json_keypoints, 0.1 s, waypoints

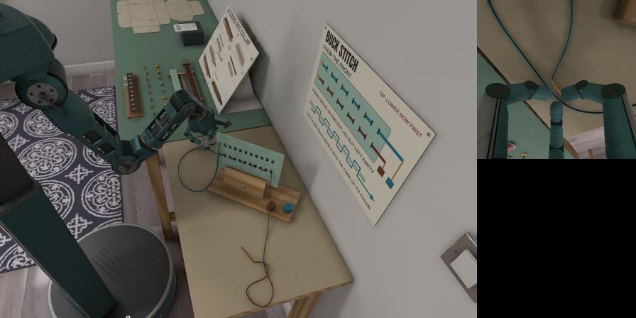R 442 -178 26, 1 0 -100, -99 11 0, 15, tips 0 -16 136, 14 8 136, -13 8 136. Base. Camera -194 -753 889, 56 37 -74, 59 -81 4
{"arm": {"points": [441.1, -177.9, 145.9, 459.2, -179.7, 26.0, 424.1, -175.8, 25.8], "thumb": [0.0, -16.4, 136.0], "index": [13.7, 7.9, 135.9], "middle": [-13.5, 7.8, 135.9]}, "base": [0.0, 0.0, 0.000]}

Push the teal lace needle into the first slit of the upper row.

{"arm": {"points": [441.3, -177.2, 145.8, 460.4, -179.7, 25.9, 423.0, -175.8, 25.7], "thumb": [0.0, -17.1, 136.0], "index": [15.0, 9.0, 136.0], "middle": [-14.7, 8.4, 136.0]}}
